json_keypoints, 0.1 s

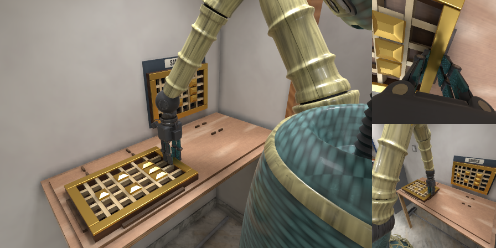R 596 -235 56, 0 -1 -100, -22 -98 1, 30. Camera 96 336 533, 55 -73 -41, -81 -59 -3
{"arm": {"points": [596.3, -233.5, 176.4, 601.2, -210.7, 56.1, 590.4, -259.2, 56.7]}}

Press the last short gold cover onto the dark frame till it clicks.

{"arm": {"points": [596.1, -234.3, 163.8, 597.2, -226.1, 43.7, 592.8, -245.6, 44.0]}}
